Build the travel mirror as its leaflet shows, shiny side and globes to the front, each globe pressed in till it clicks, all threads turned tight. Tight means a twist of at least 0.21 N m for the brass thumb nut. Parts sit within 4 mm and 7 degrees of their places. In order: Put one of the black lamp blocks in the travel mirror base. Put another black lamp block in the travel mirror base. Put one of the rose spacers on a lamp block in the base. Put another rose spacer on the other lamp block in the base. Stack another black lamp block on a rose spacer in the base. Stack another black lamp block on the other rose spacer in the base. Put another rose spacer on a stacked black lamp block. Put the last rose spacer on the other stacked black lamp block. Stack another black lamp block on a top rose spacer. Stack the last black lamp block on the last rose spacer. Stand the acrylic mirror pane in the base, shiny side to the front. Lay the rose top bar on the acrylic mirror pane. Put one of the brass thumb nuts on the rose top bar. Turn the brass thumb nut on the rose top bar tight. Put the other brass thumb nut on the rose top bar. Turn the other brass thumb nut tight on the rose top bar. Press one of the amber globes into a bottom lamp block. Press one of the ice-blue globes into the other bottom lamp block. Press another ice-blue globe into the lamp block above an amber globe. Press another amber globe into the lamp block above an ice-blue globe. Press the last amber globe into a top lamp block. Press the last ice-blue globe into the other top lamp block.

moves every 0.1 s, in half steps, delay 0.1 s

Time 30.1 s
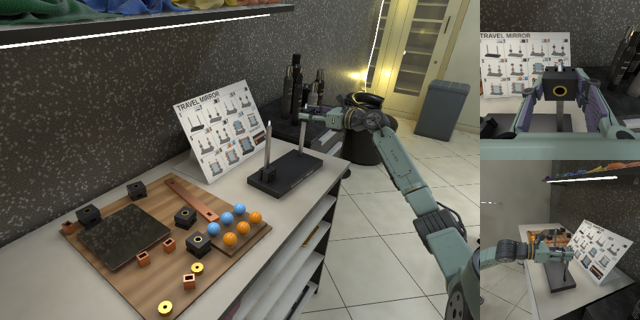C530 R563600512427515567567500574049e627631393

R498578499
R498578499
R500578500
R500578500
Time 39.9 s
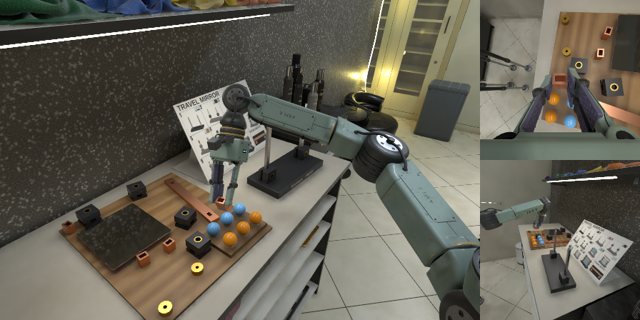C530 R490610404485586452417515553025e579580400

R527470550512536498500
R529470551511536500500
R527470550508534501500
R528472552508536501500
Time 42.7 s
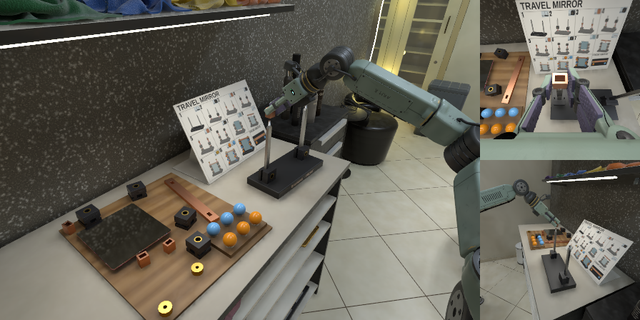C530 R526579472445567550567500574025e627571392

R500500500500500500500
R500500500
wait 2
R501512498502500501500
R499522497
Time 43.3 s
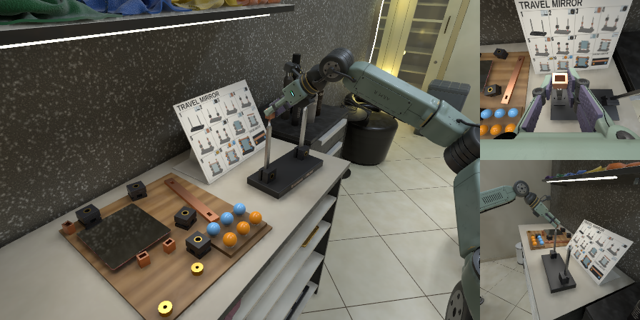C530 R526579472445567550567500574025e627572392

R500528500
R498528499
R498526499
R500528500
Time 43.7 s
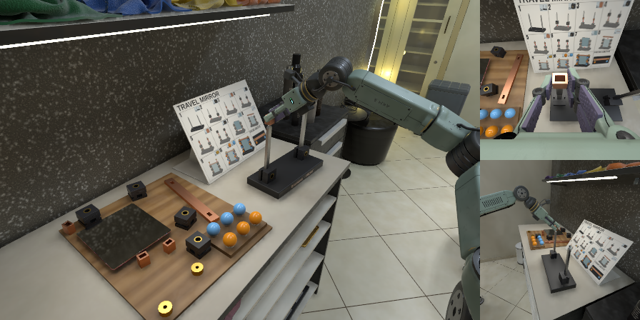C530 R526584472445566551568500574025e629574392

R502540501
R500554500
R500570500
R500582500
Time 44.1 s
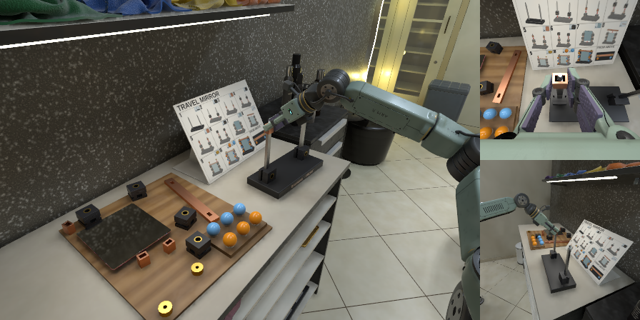C530 R526594472445567551568500574025e631578392

R500586500
R501586498
R501582498
R500574500
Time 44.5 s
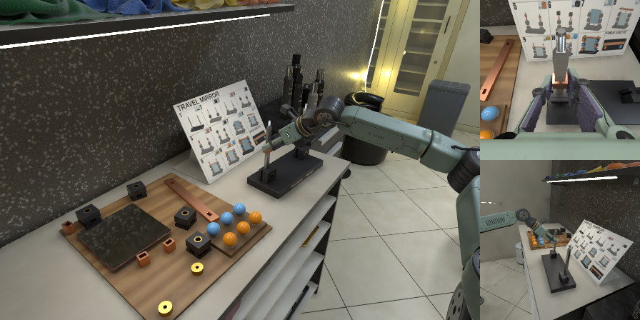C530 R526612472445566551568500574025e634587393

R500558500
R500536500
R500518500
hold
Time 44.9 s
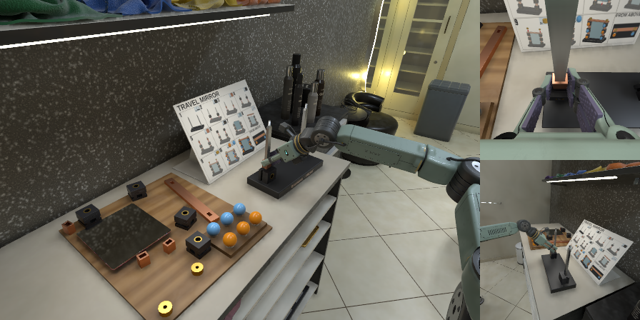C530 R526625472445566551567500574025e636593393

hold
R500502500500502500517
hold
hold
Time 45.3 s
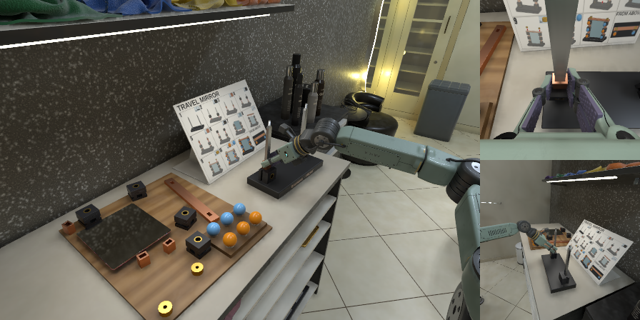C530 R526626472445566551568500573026e636593393

hold
hold
hold
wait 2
R513482488
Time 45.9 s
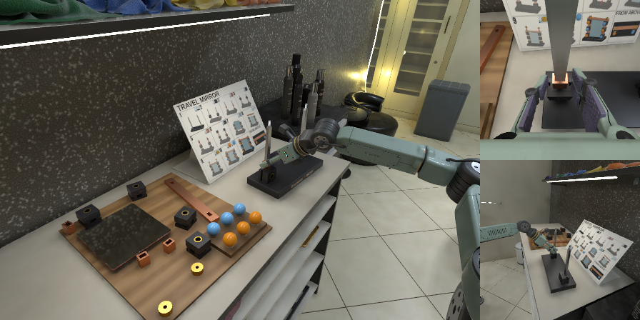C530 R526626472445566551568500573042e636593393

R525464476499500497496
R531452461495502496500
R525456450490506494500
R504482448481512488500
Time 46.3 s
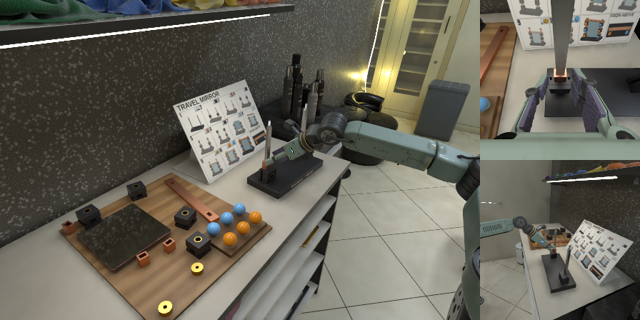C530 R530619467447568551569500573039e640589390

R482508449475516481500
R463518453474518479500
R455518456477520478500
R448512457479524478500
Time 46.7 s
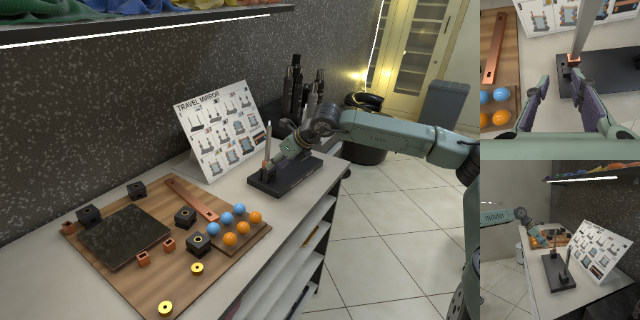C530 R527619456461581544576502565038e633579391

R439508458481526477500e396472527
R428502460486526477500e380490529
R420500463488526476500
R412494467492528477500e355492511
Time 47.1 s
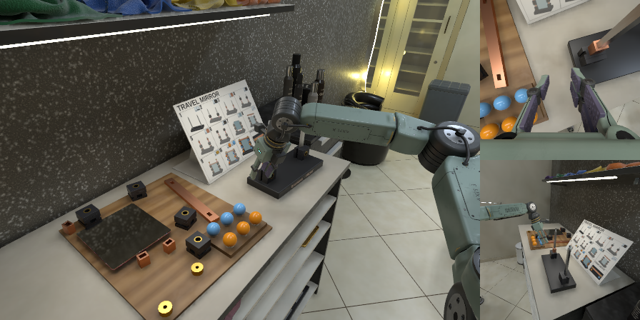C530 R514620447483591537587496549038e610573397

R403488467496528479500e344506502
R407490475499526482500
R415488481500522485500
R435488484501516487500
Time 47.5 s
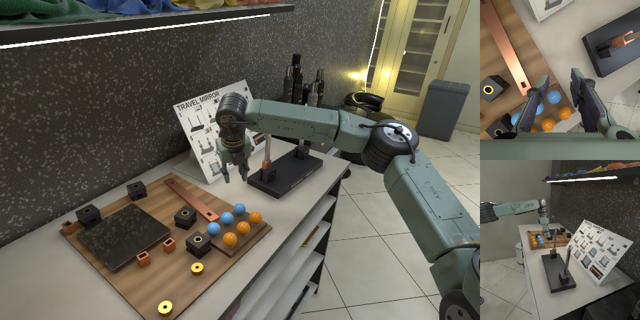C530 R494619440505594533594484530038e578572397

R457492489503510493500
R479496498
R494498500500502500500
hold
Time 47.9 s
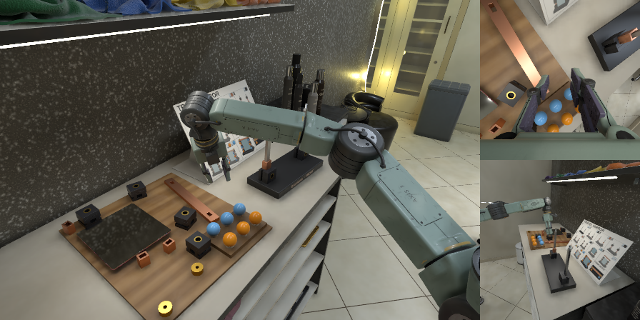C530 R484617438514593533595478522038e561572392

hold
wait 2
R499500502
R499502502
hold
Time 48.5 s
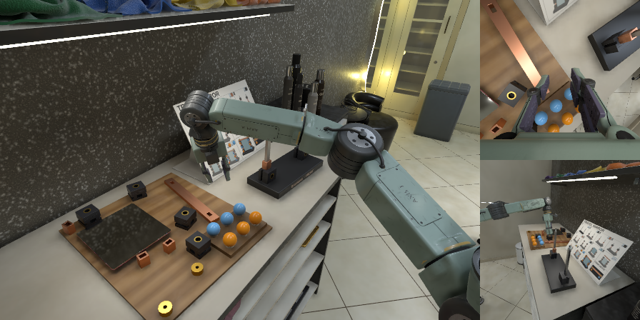C530 R484617438515593533595478521038e561572392

hold
hold
B502502500
B509506500
R499500502 B519511500
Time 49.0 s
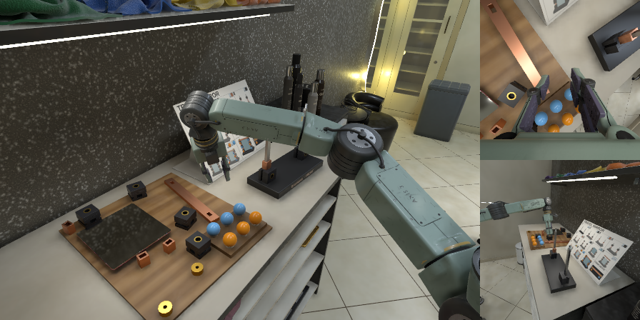C530 R484617438514593533595478521038e560572392

B530517501
R497504501 B539522501
B545526500
B550530500
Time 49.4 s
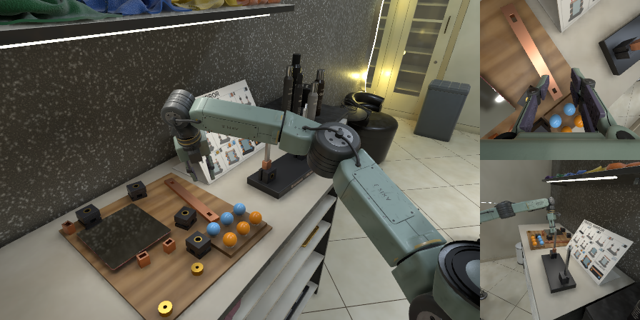C530 R470617440514593533595478522038e547572393

B553531500
B555532501
B555532501
B554532500
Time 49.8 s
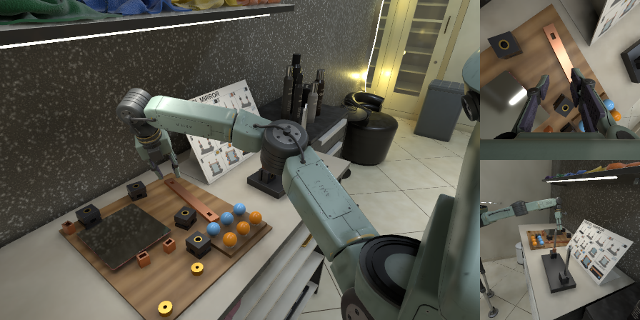C530 R443617442514593533595478522038e520572396

B550529500
B543525501
B537521501
B528516500
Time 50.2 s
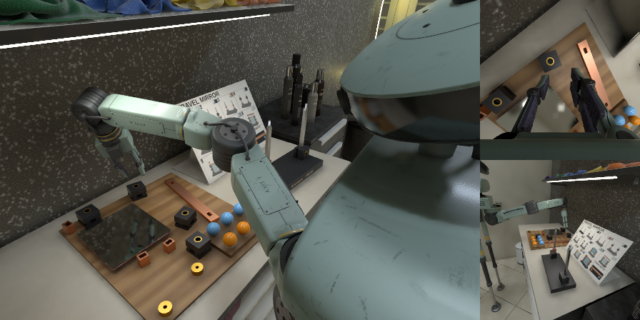C530 R417617445515593533595478522038e494572399

B519511500
B509505500
hold
hold
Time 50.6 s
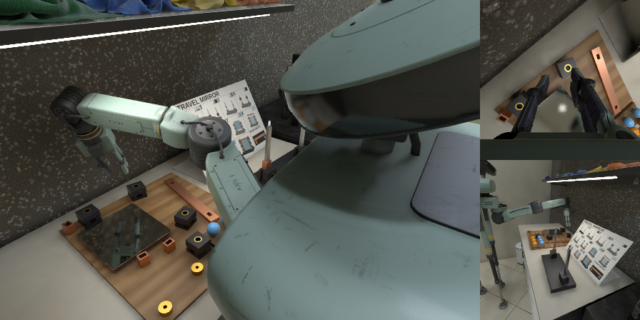C530 R406617446515593533595477522038e483572400

R493502486503506497500 B500500500
R479508472507512494500
R469512455510520491500
R462514444515526489500
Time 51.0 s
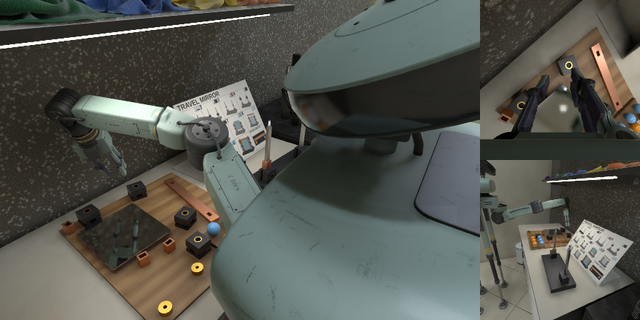C530 R405618443518592534595475517038e480573399

R456518437520526489500
R452520431522524489500
R453518434525522493500
R456516437528522496500
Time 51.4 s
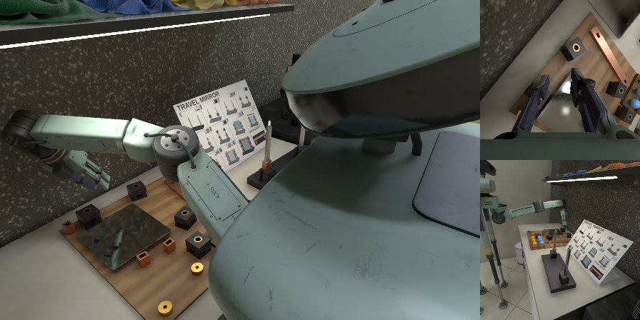C530 R396622429532585541594467495038e465575390

R456516437529520499500
R456518439529518499500
R459516442530516501500e443512438
R459516442531514504500e448512436
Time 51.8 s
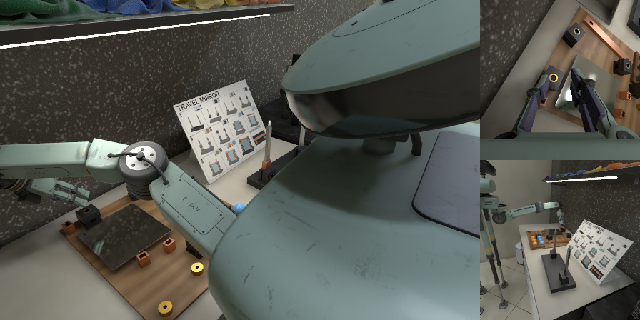C530 R386625416541574553591468473038e451579379

R462512446532512506500
R462514446531512508500
R463514448532510511500
R465516453532508513500
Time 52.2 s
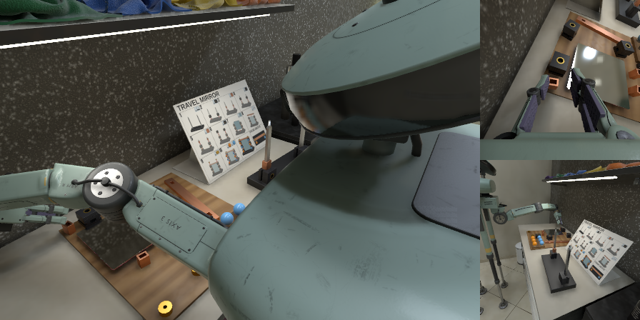C530 R377628404544562565589481458038e440583365

R476522469528506511500
R489526491522506509500
R501526509512504507500
R508520518505500504500
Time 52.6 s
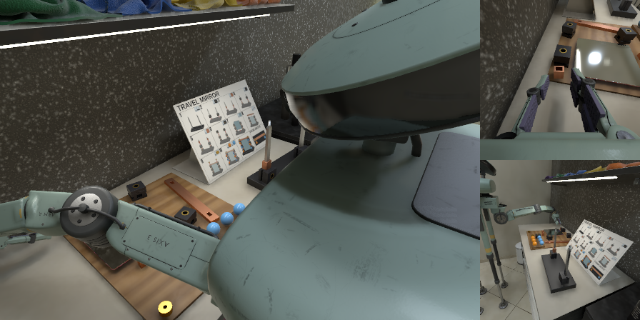C530 R372633397544551574587498450038e434589356

R509510515
hold
R500500500
hold
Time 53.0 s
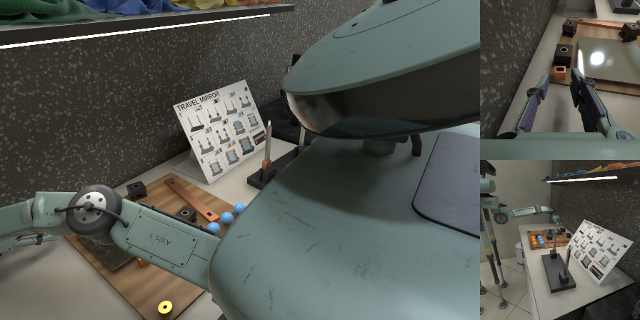C530 R373635399543550575587501450038e436590359

hold
R507508514501500498500e504496506
R515518526
R519522534
R519522534
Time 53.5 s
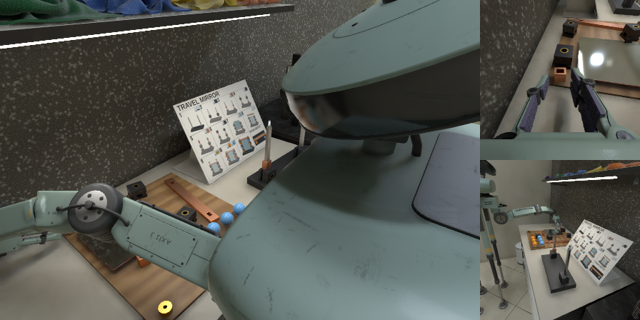C530 R375637402543549575587500450038e437589361

R517518528
R513514520
R506508511
R501502503
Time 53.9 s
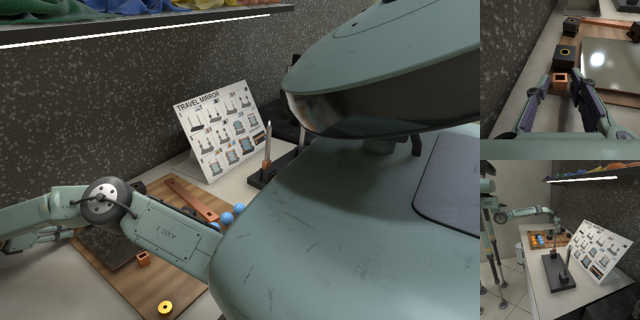C530 R378641409543549575587500450038e440590367

hold
R500500500500500500475
R500500500
hold
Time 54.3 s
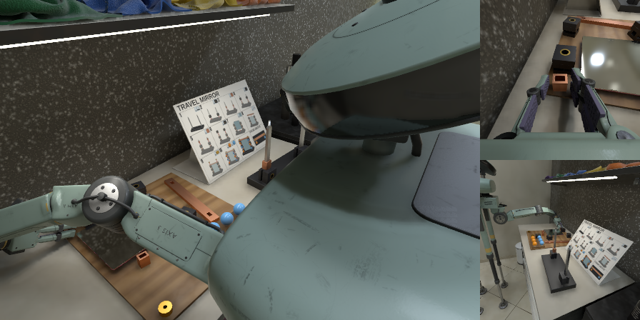C530 R379642409543550575587500450037e440590367

hold
hold
hold
hold
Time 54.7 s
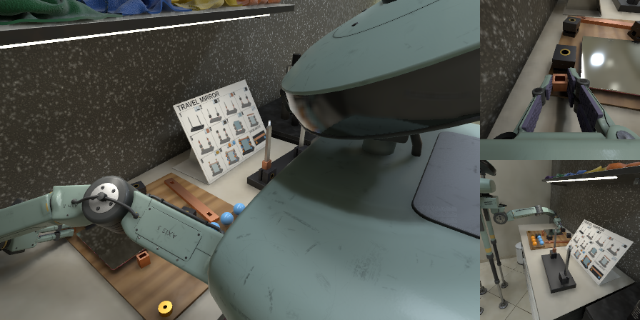C530 R379642409543550575587500450025e440590367

hold
hold
hold
R500478500
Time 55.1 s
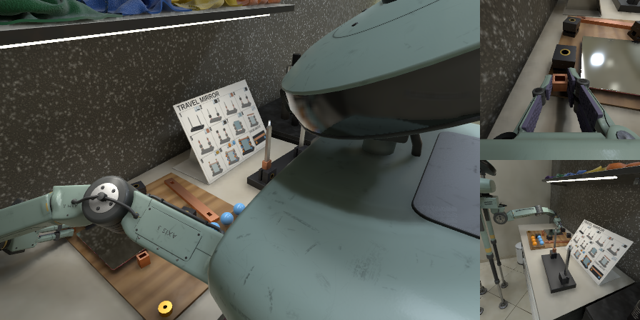C530 R379642409543550575587500450025e440590367

R503454499498500499500
R516438498494500498500
R534436496491498496500
R563448493483496495500
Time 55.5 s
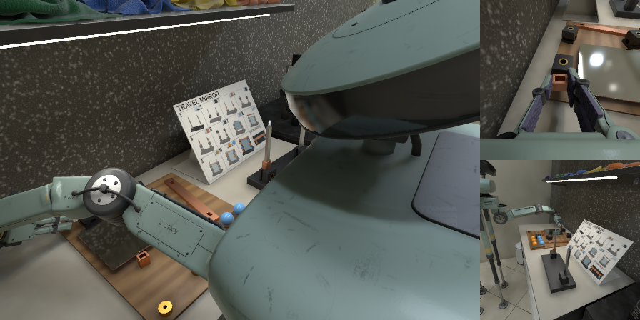C530 R380633408543551575587498451025e442584368

R589464488475494492500
R601470496469492492500
R595476504467492491500
R585482515464490492500
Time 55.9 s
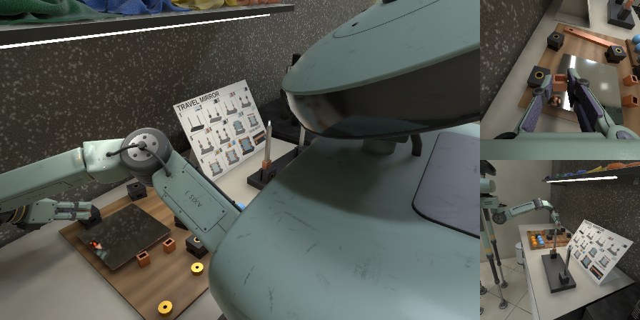C530 R397624407541560568589487457025e459569382

R573486527464488494500
R565486537465486497500
R559488541468484500500
R556488544469482502500
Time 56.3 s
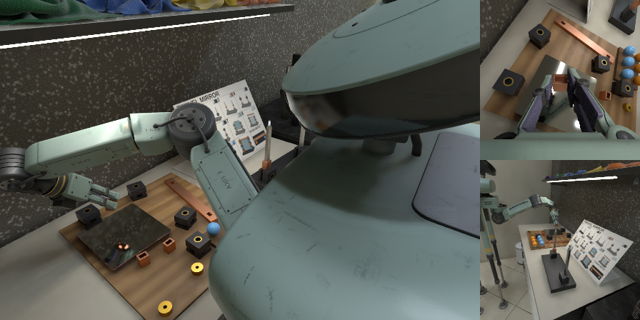C530 R414620412538575555592474471025e479561392

R555486550468482504500
R554484554469480507500
R550484557472478510500
R550482559476478512500e589532532
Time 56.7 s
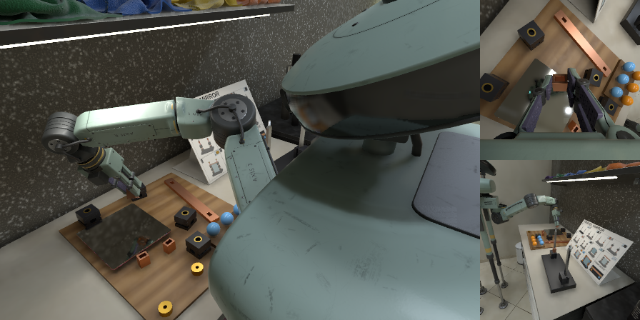C530 R426617423528587540596473492025e499559399

R550480563477476514500e587544531
R551478570480474518500
R551476572484474519500
R553472577487474521500
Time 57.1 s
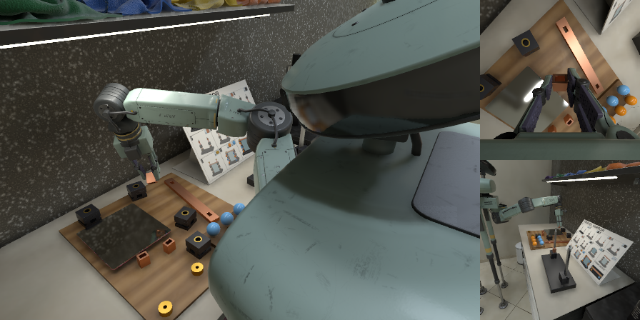C530 R437613437512595527598484514025e518566404

R553472577491474522500
R554470580497474524500
R555466583500476526500
R557464583505476526500
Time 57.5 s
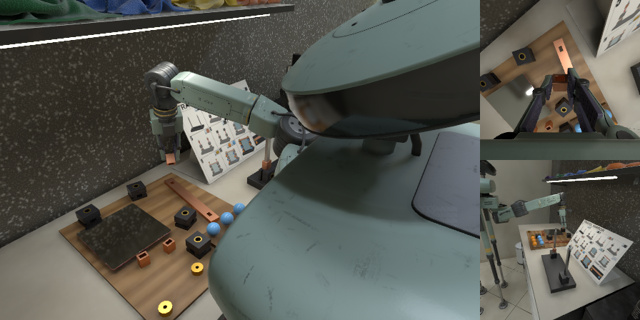C530 R449606454490597520594503534025e533571405

R558464582507478525500
R556464579512480524500
R557462577517482522500
R560462576520484521500
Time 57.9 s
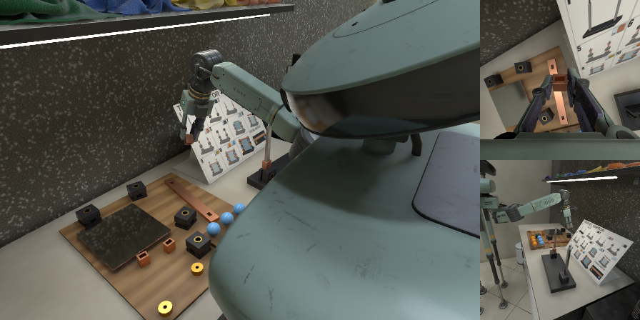C530 R461598472468592521585518549025e543577404

R564460578521484522500
R564460576524486521500
R564460571527488518500
R569458569530492516500
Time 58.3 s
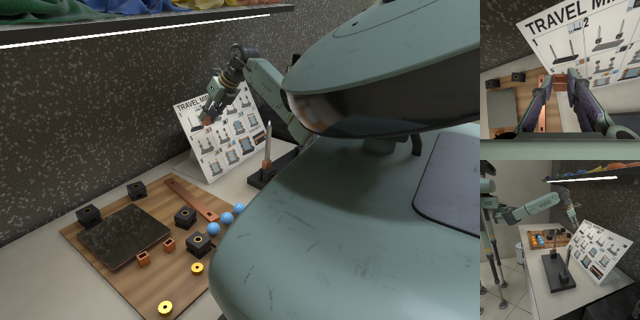C530 R475589489451582530575522563025e549581403

R572456568533494515500
R572458568533494514500
R573460566534496512500
R567462557533500509500
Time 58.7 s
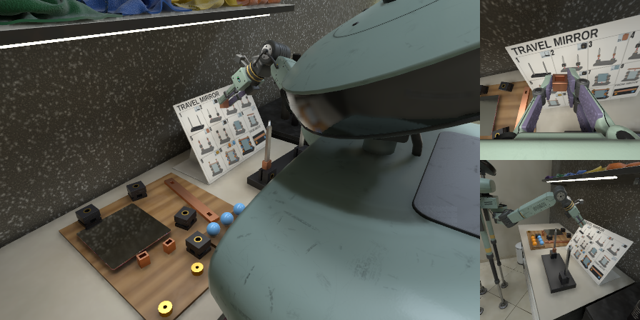C530 R491580504440567544568515572025e553583402

R561466551532502506500
R545474538524500503500
R528484526516500502500
R512492513
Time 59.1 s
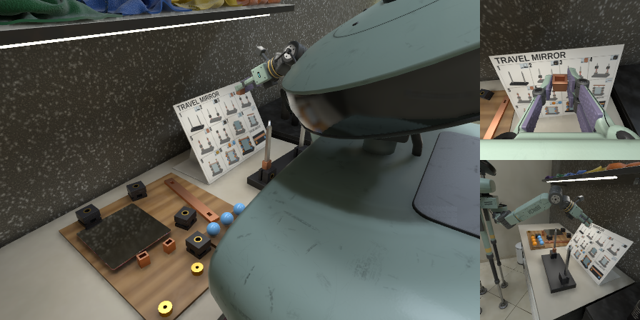C530 R504573515436553556567502574025e554585402

R503498503
hold
hold
B498499500
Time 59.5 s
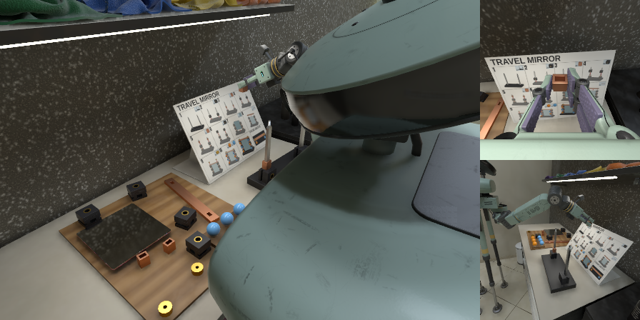C530 R506572517436550558567500574025e554585402

B490494500
B478487500
B466480500
B457475500
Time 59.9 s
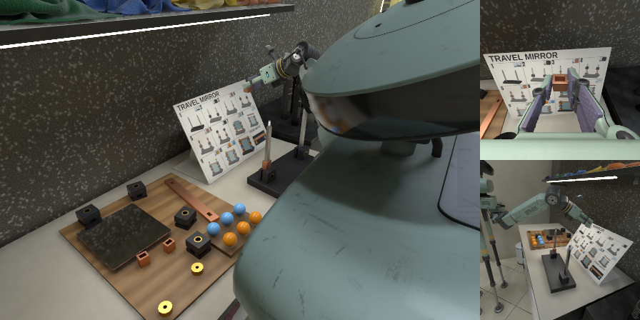C530 R512572516436551558568500574025e559585402

B451471500
B449470500
B447469500
B448469500
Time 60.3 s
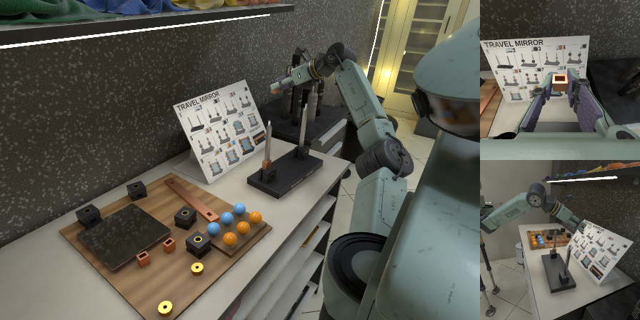C530 R538572513436550558567500574025e583585399

B453472499
B459476499
B468482500
B479488500
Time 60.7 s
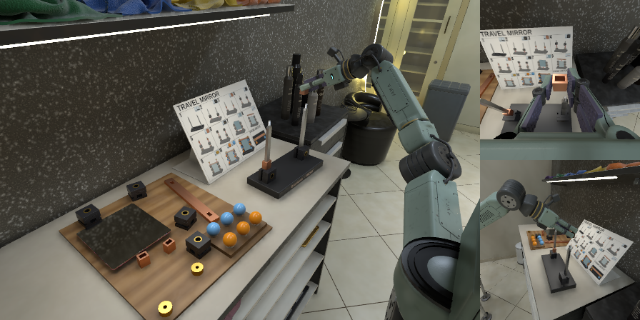C530 R562572511436550558568500574025e607585397

B490494500
hold
hold
hold
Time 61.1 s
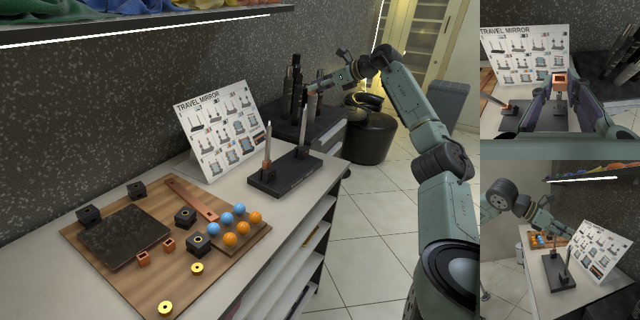C530 R566572510436550558567500574025e614585396

hold
hold
hold
R494516504
